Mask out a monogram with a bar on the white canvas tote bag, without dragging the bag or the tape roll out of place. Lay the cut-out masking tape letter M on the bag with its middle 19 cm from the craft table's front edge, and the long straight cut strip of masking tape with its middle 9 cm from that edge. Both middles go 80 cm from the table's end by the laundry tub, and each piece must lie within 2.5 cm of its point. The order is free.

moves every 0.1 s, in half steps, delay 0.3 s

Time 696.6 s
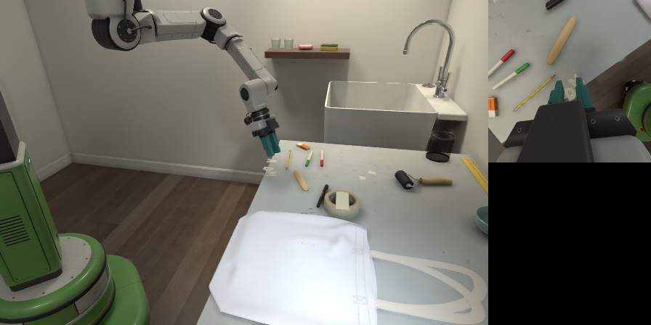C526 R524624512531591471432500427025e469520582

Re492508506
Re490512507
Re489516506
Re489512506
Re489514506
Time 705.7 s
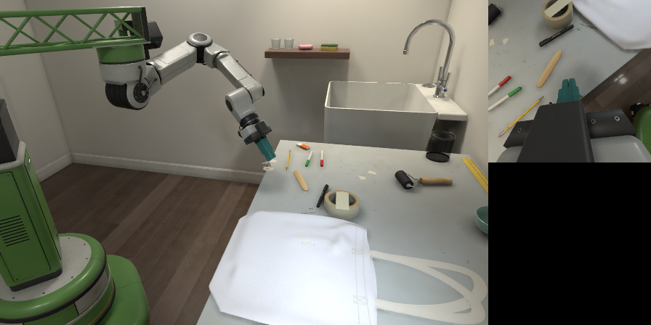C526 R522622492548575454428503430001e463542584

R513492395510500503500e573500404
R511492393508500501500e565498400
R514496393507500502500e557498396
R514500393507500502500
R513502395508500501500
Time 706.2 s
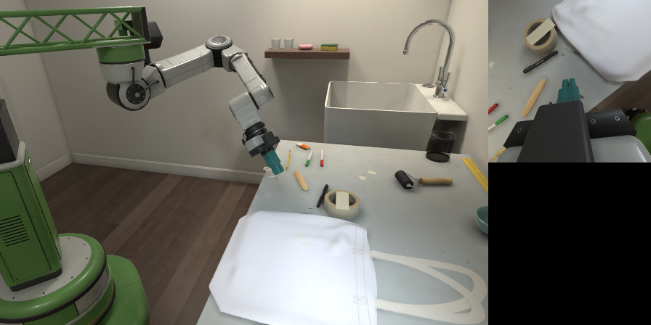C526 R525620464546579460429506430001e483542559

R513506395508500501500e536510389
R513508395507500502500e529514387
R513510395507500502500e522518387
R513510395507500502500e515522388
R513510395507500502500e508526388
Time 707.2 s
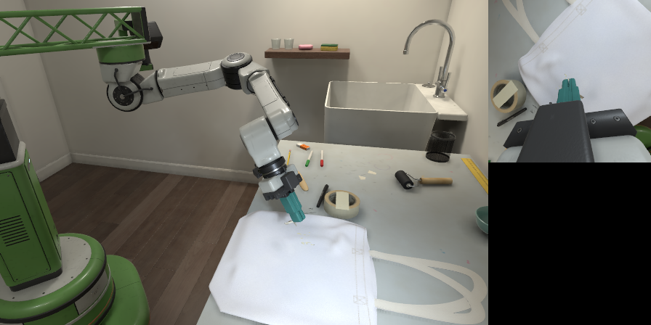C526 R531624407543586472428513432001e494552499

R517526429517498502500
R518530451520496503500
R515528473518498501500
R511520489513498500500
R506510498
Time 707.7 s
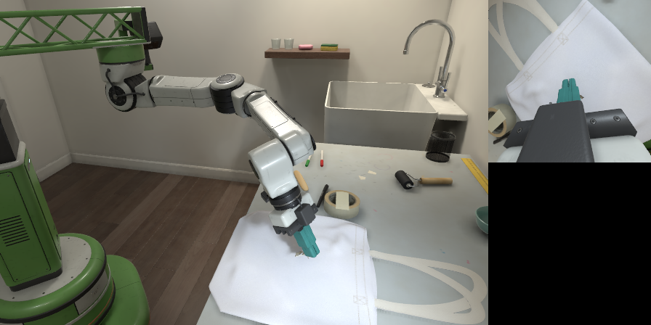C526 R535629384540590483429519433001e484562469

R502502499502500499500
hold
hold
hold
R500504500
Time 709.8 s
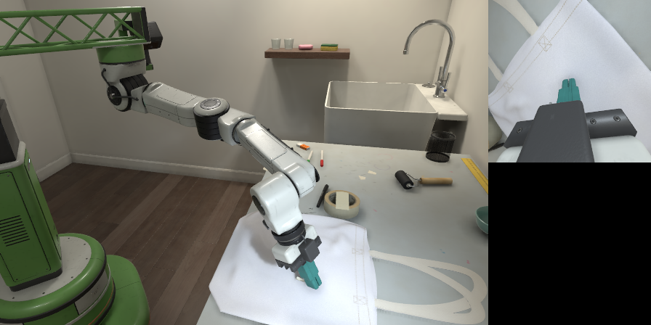C526 R534641378539591487429521433001e477571459

R500496503471504489500
R498496504467504487500
R500496503467504487500
R498496501474504489500
R498498501482504493500
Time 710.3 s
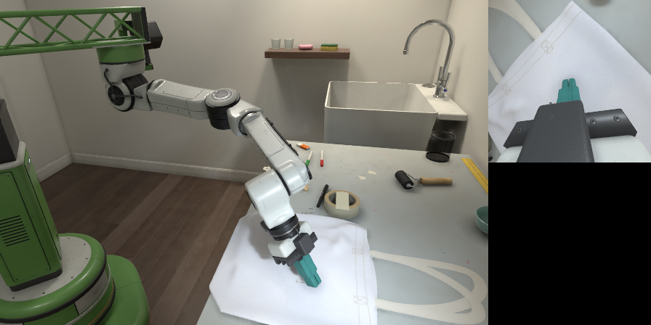C526 R534640378546582467428513432001e487567474

R498500501490502497500
R498500501496500498500
hold
hold
R502500499501500502500
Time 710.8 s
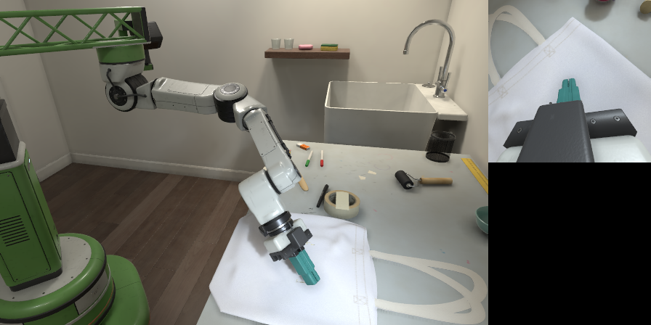C526 R534640379550574454427507432001e490567481

R503500498501500504500
R503500498
R503500498500500503515
R502500496
hold
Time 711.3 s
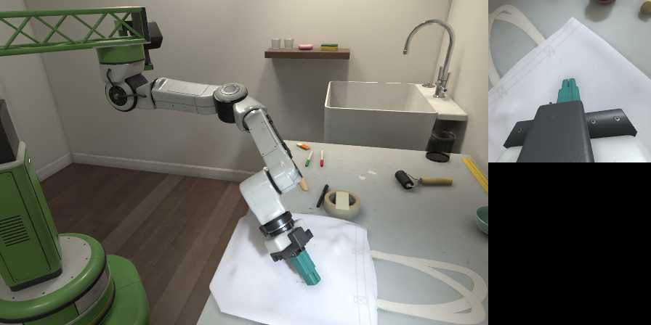C526 R535640379548575455427506432001e490567481

hold
hold
hold
R500500500501500502500
R502498499503500508500e497500490
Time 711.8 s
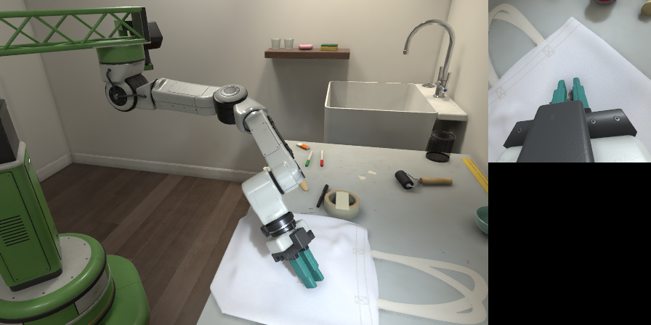C526 R535640378548575455427505432016e490568481

R505498496505500514500
R506496495507498515500
R504500495507500515500
R502498496504500509500
R502500499
hold
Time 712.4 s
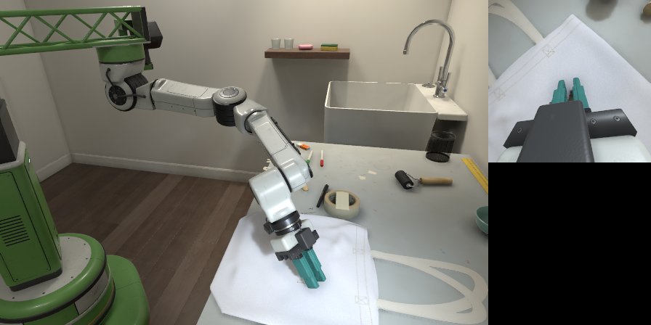C526 R536640377541581458427501431016e488570477

hold
hold
R500492500504500505494
R498486504510500510484
R492486509518500517500
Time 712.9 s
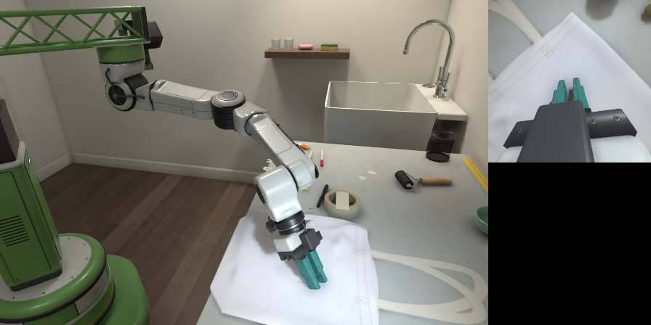C526 R536640377539583459427500431016e488570476

R489488516521500521500
R483494521523500523500
R481500527523500520500
R483508523519500518500
R489514519513500513500
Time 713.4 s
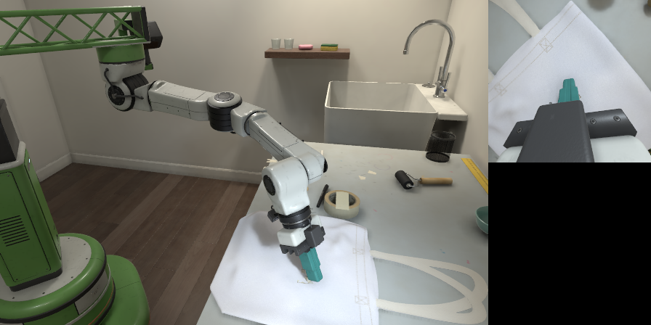C526 R534637380525593473427500431000e484570470

R493520510509500508500
R497520502505500504500
R499518498504500502500
R500512500
R500508500
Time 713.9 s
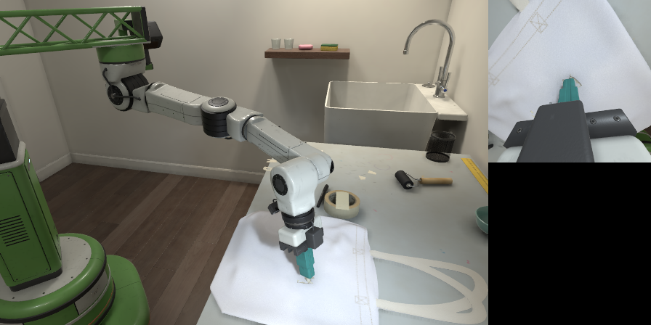C526 R531641384515598484427500432000e480573464

hold
hold
hold
R501496502499500498500
R501488502498500497500
R500476500492500493500
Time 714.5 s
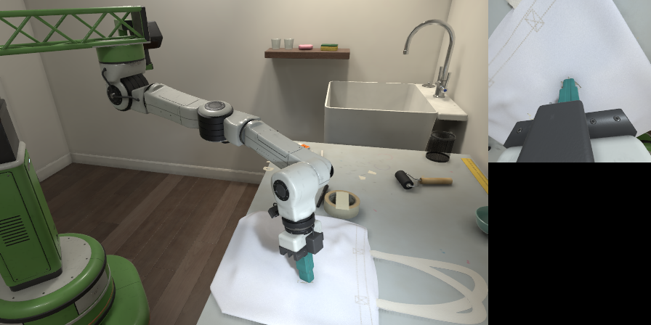C526 R531642384515598485427500432000e479574462

R500468500487500490500
R501468502487500490500e530466553
R498474501490500490500e522472539
R497482500
hold
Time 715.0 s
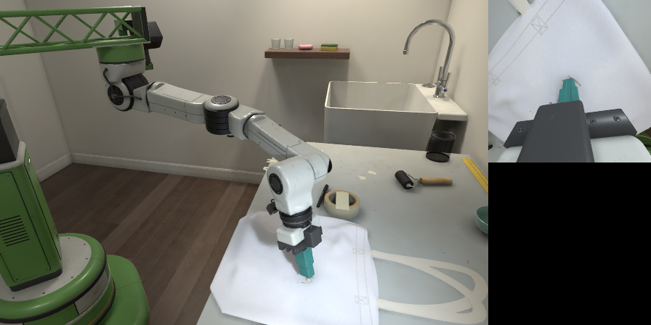C526 R531637384520596478427500432000e485569472

hold
hold
R508512501504500505500
R515524503509500508500
R514532505509500508500
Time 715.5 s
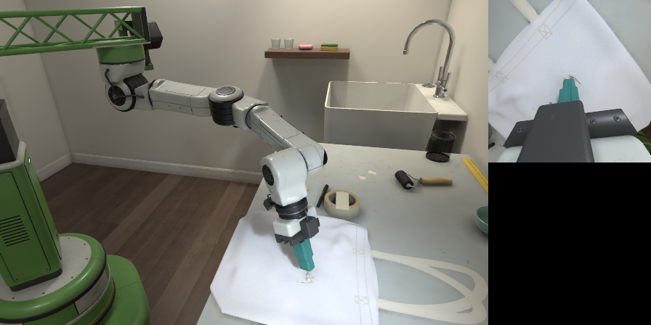C526 R531634384523594475427500432000e487567474

R510532503508500507500
R507526502506500505500
R500516500
R500498500500500500500
R499488496498500497500
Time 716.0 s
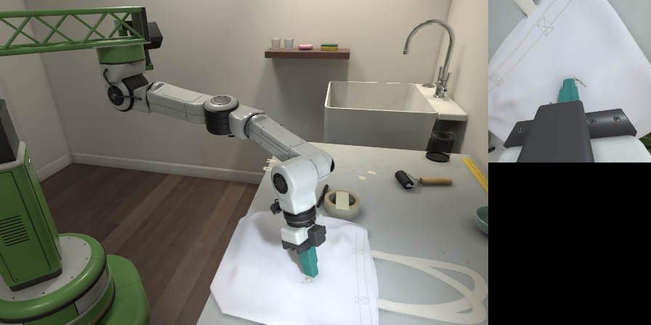C526 R534641385517597482427500432000e481573464

R498486481495500496500
R496490468494500495500
R495502471496500495500
R496512485498500497500
R499512496
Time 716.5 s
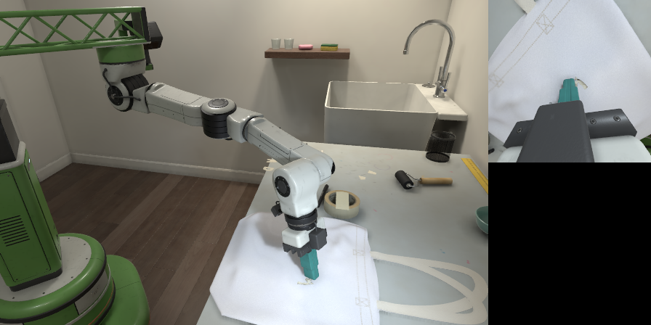C526 R534640382518596480427500432000e480573463

R500504497
R500486497498500497500
R502466499494500495500
R504458502491500492500
R506462501491500492500
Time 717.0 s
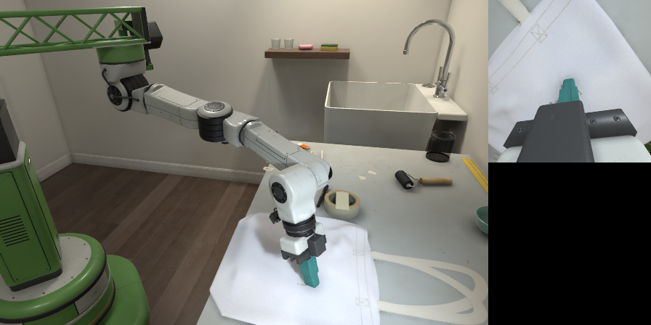C526 R533641379520596478427500432000e479573462

R503476500
hold
hold
R500500500
hold
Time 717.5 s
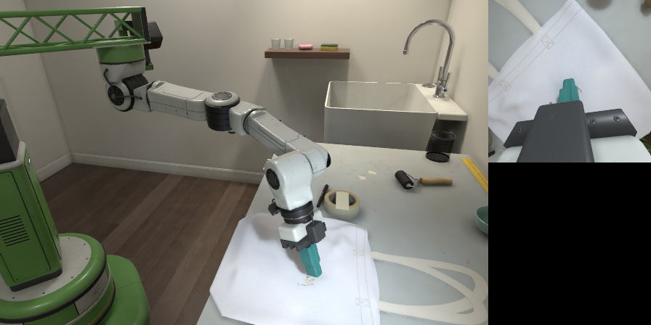C526 R534633379526593473427500432000e484569469

R500496500
R500490500e500488500
R502478506502498499519
R507468515503494498500
R514460535507488500526
R523456556511482501500
R533456576516476501500
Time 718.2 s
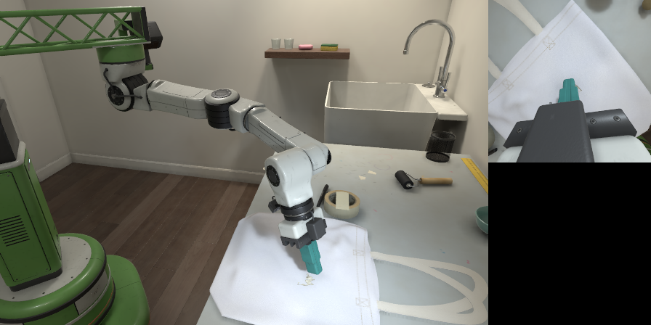C526 R534630380526593474428501431000e484565470

R538462589519470498500
R540470598522468496500e509464526
R541480602522466496500e508470524
R541490602522466496500e506478521
R540498598521468494500
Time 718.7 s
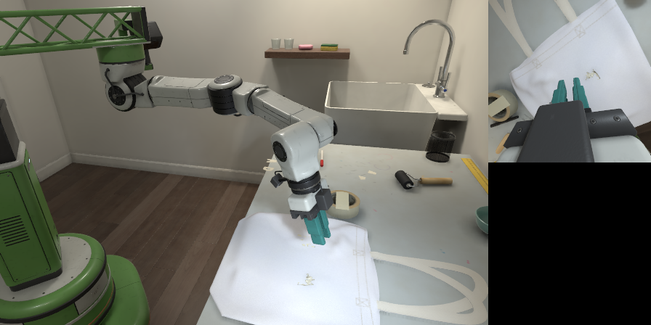C526 R542620398531595492444511418025e488556477

R536504590520470493500
R533510583518472491500
R529514574517476492500
R523514560512482493500
R517512545509486496500
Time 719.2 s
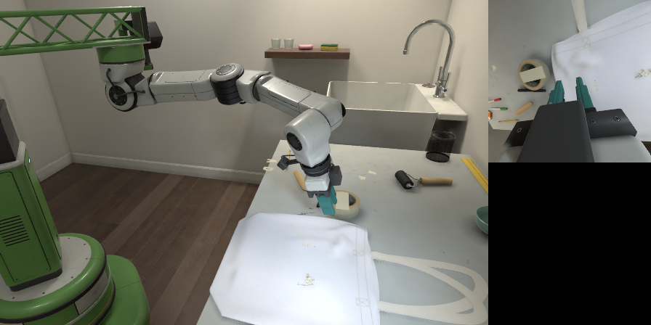C526 R553619423535592518470529409026e490553482

R512506529506490498500
R507504515503494498500
hold
hold
hold
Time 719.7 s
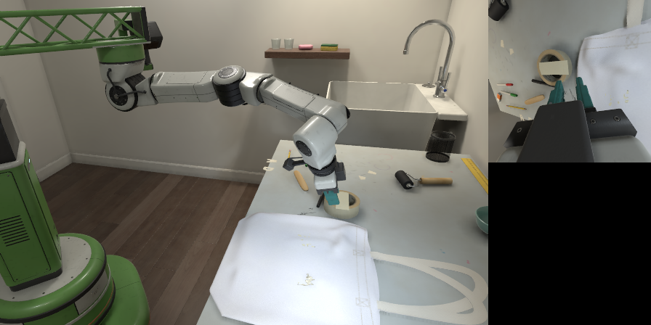C526 R558622435535588531485539409026e490555483

R504504505501500502500
R512512509
R518524514501498502500
R523532517501498504500
R526534518
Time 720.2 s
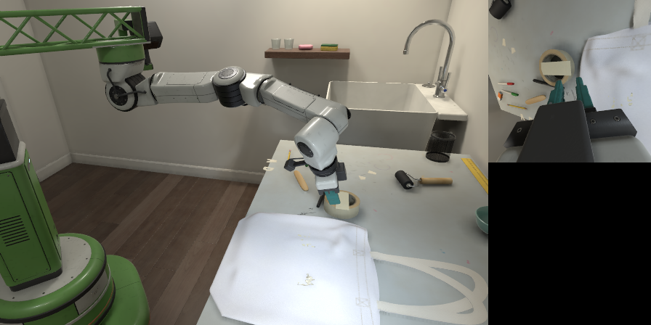C526 R559623437535588532485539409026e490556483

R525534516501500502500
R517530512501500502500
R509524508
R504516505
R501510502
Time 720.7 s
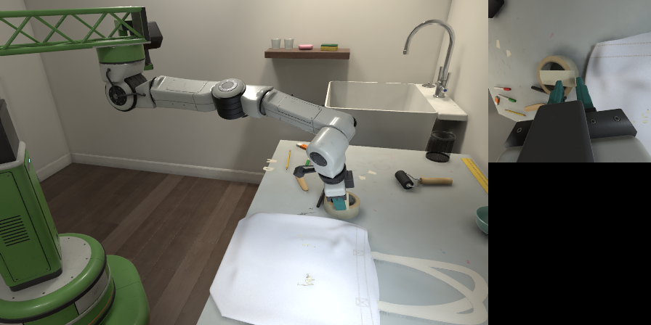C526 R565632441532589533485540409026e489565478

R500504500
hold
R500498500500500500474
hold
hold
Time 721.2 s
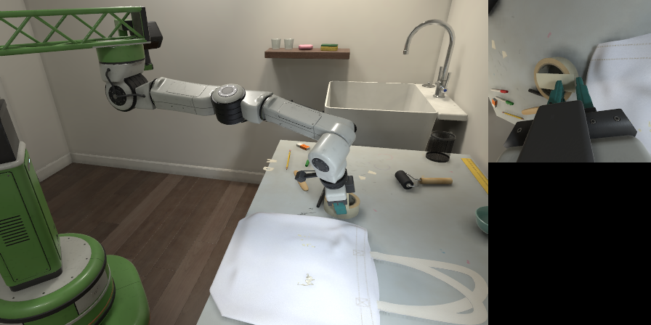C526 R566634442532589534485540409026e489567478

R500500500
hold
hold
hold
hold
hold
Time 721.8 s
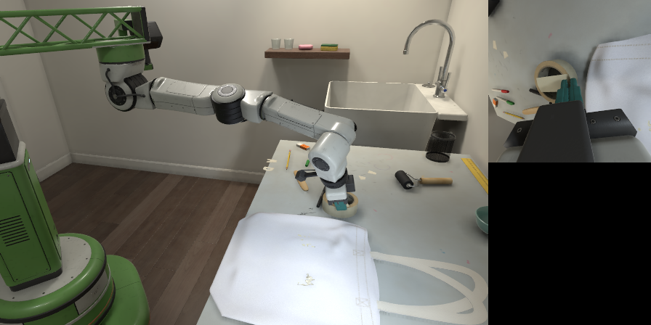C526 R566634441532588534485540410002e488566478

hold
hold
R500502507498500497500
R503496513498500494500
R508484527497500492500
R508470534497500492500e517454555
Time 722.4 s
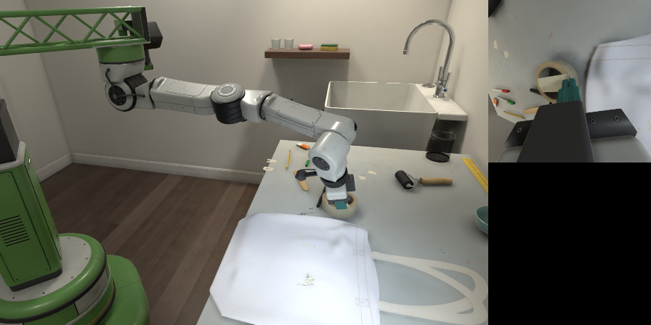C526 R566633441533588534485540410001e489566479

R508448537498498494500e512446551
R507432532499500496500
R510430540
R513436550500500500500
R514446557
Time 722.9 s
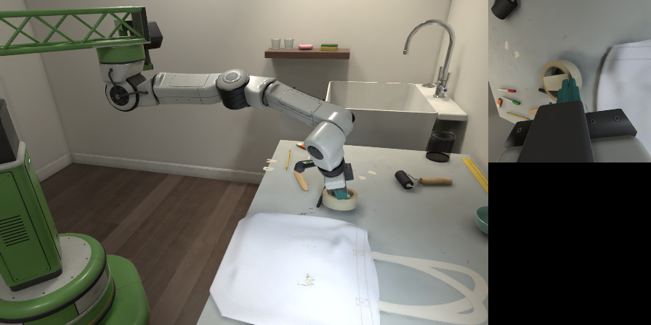C526 R568625449538587532488539409001e493555492

R514452557
R510458540
R505462516500500497500
R501478504e495480504
hold
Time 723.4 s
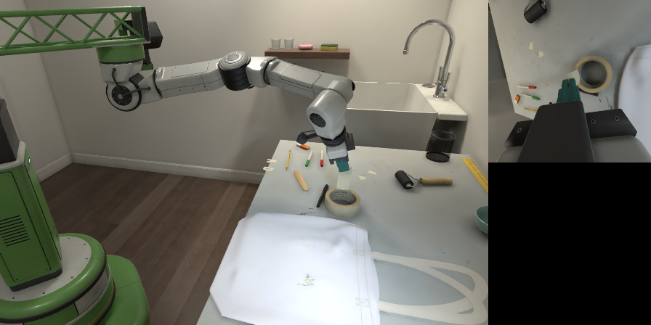C526 R572610462538587532488539409001e494546504

R499500498
hold
hold
R500500500
hold
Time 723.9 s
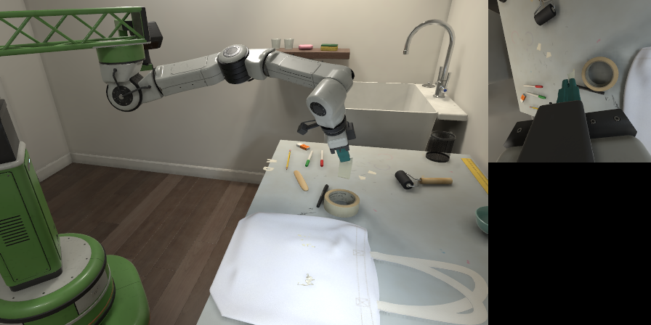C526 R572606463539586532488539409001e494543505

R499500498
R487500490
R473500475497500500500
R453500455496502498500
R437502440496502498500
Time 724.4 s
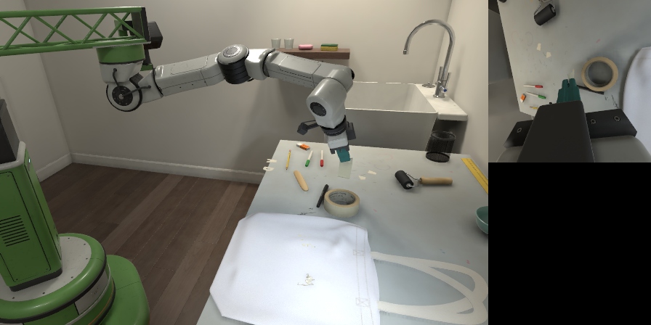C526 R572607463539586532488539409001e493543505

R425502429496502498500e492480483
R423502426496502498500e492482476
R420502425494502499500e491482472
R420504425494502499500
R422504424496504498500
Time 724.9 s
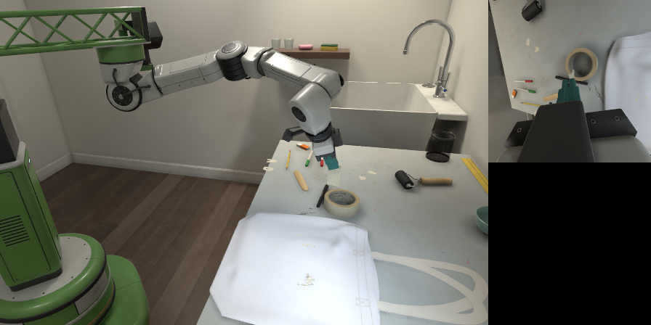C526 R556607449541587528488536407001e492539502

R422506424497504500500
R423510426498504501500e488502449
R424516424500504503500e485504444
R424518424501506504500e483508438
R424518424501506504500e481514436
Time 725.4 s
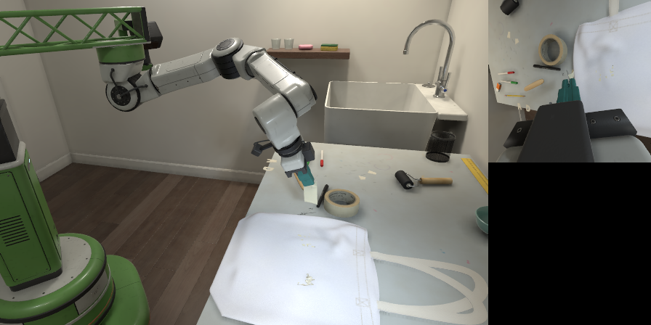C526 R537608431543587524486533407001e490538494

R424518424501506504500e479518436
R428520426500506507500e477522434
R440528435502506509500
R455536444502506509500
R469544453499506511500
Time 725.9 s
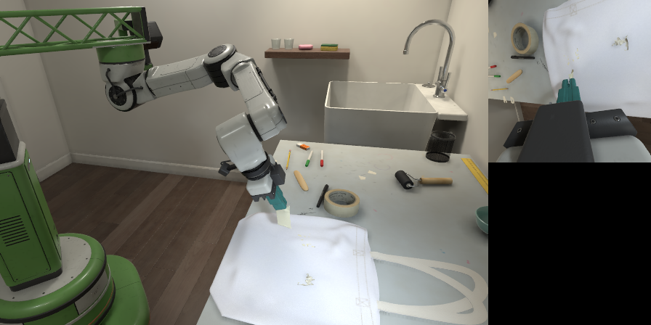C526 R515613409541588522479533408001e484542474

R481544459497510515500
R488540461491516517500
R490534460485520519500
R490534460480520523500
R492540463479518526500e510538507
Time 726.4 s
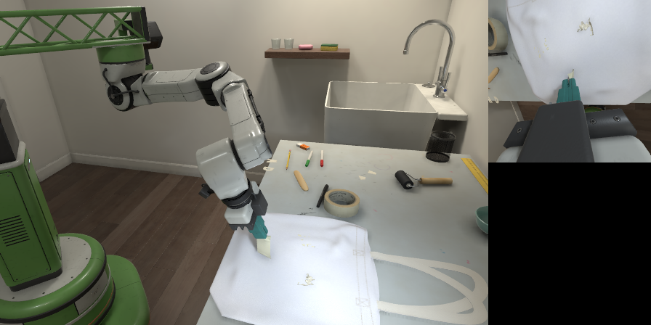C526 R506624396532593519469529409001e481552465

R493544470481514527500
R493544475482512526500
R494542482484510525500
R496538488489506521500
R499530496492504516500
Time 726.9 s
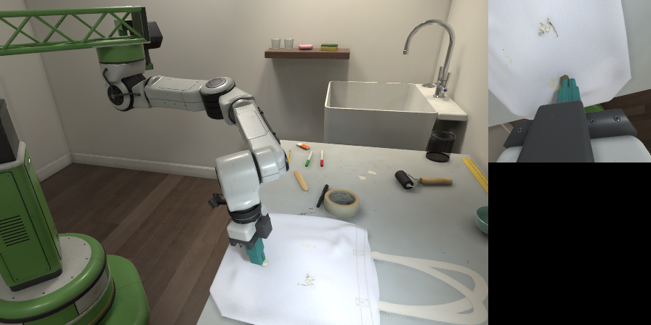C526 R503634387512599500451506413001e483563467

R499522498494502512500
R500516500496500508500
R499514498
R500512500
hold
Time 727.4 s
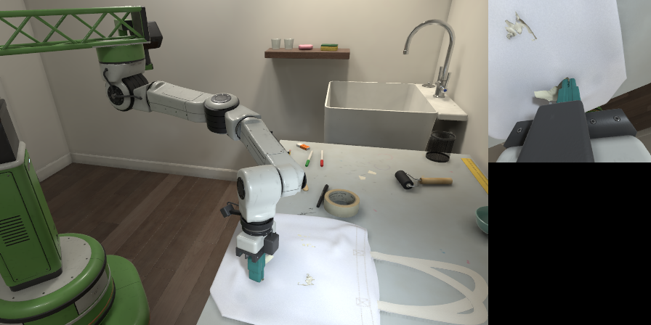C526 R502641384496600491448490415001e483571468

hold
hold
hold
hold
R500506500500500500510
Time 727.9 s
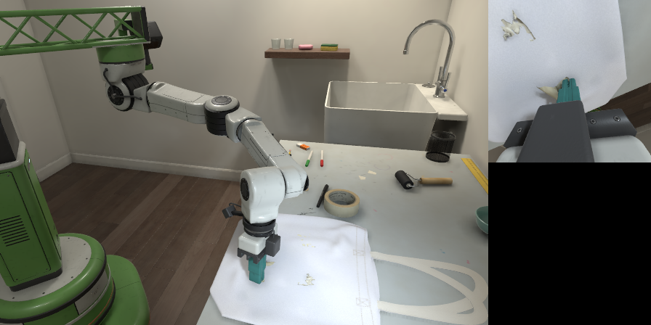C526 R502642384495599491448489415001e483572468

R498506497500500500509
R495506494500500500515
R493504490
R495504494502500499510
R496504495
hold
R499502498
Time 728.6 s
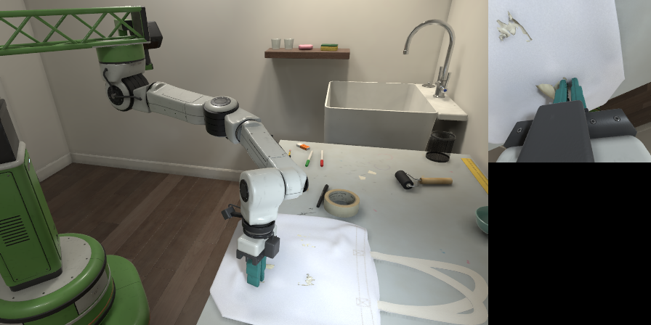C526 R501642383494599490448489415018e482572467

R498498497
R495498494
R493498490
R493502490
R495506494
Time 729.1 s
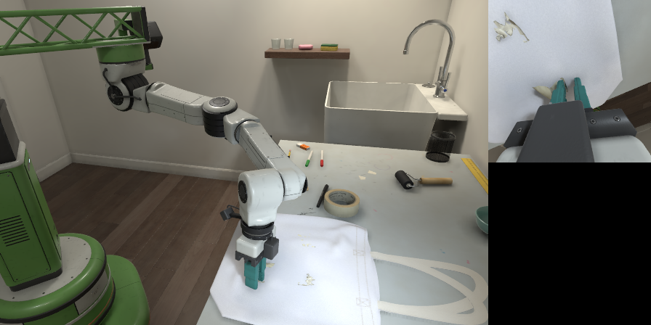C526 R501642382495599491448490415020e482572466

R498502497
R499496498502500499518
R494480499501500494500
R493462500499500486538
R488446504497500477500e518440524
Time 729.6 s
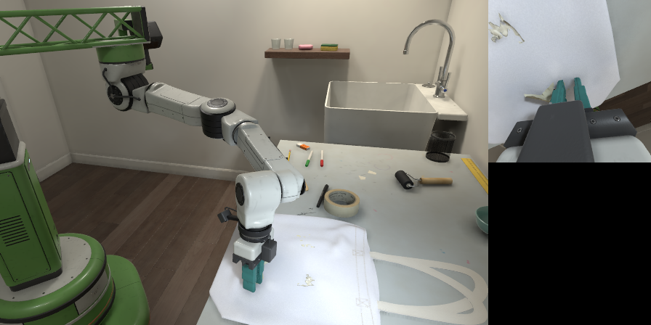C526 R500642380495600491448490415020e480572464

R483440508496498468540e517426529
R474438512495496464538e512420529
R471442517493496465540e505420524
R469442521494496466535
R471444522496496468500
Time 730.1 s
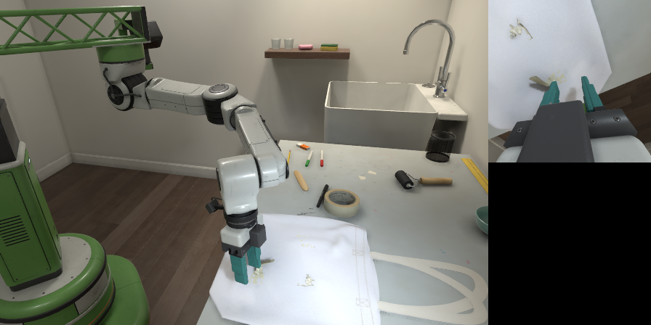C526 R497631381515598489448498415054e484557470

R474456515498498474500
R483470511498498481500
R492486506500498490500
hold
hold
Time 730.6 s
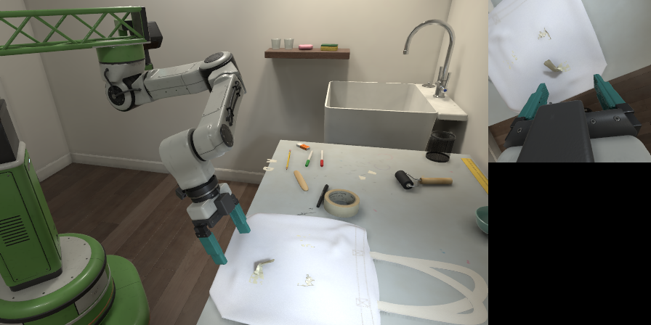C526 R490617386542590485451508413094e483541472

hold
R504500499498496504466
R511502501496490511460
R522504506493480520460
R528506507491472527460
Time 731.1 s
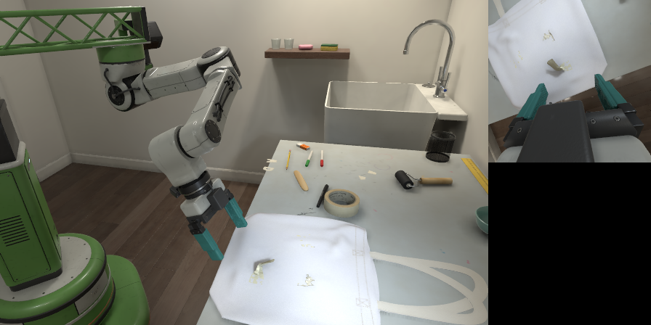C526 R489616387544589485452509413094e482541472

R536506508490466533460e517528522
R539510508490462536460
R540512510492460536464
R539516508495460536500
R539516508497458535500
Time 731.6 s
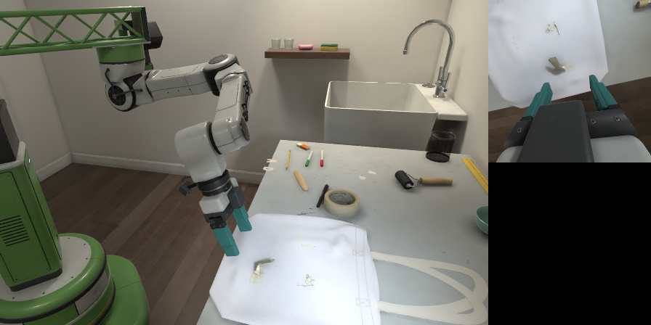C526 R496617388526596487473494404065e487548477

R539518508500458536500
R536518508503462533500
R530518507502466529500
R522514506501476522500
R515508503503484513500
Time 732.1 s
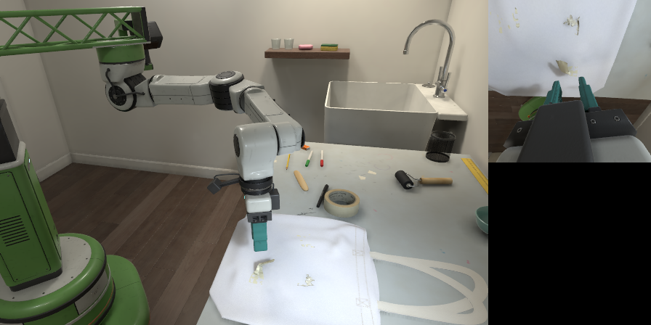C526 R507622390498599490514490402034e487560475

R506504501502492506500
hold
hold
hold
R500508500500500503500
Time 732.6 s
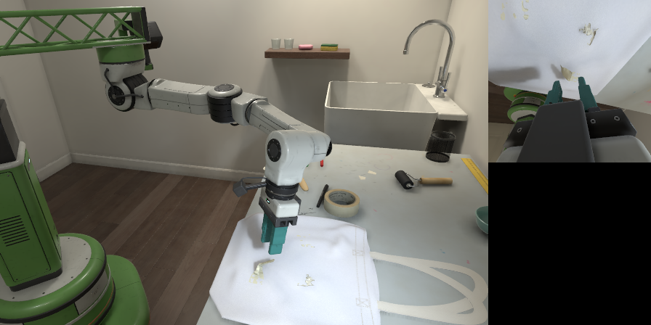C526 R511624391485598490532495405034e486565472

R500518500499500506500
R500530500502502509500
R498536501503502510500
R498536501503502510500
R500530500
